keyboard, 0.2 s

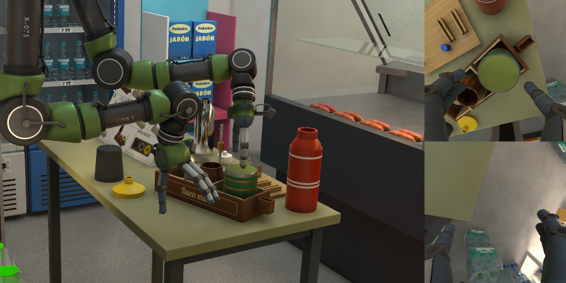R -33 550 1393, 35 91 -22, 78 -41 -47, 126, tips 0 -75 146, 12 74 147, -12 74 147. L 101 506 1641, 2 100 6, 5 6 -100, 93, tips 0 55 145, 12 -55 147, -12 -55 147. Base. Camera 666, 1 28 96, 100 -5 0

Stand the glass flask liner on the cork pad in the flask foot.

L> a10 r12 w18 i6 e5 l2 x9 thumb 0 -3 0 index 0 4 0 middle 0 4 0
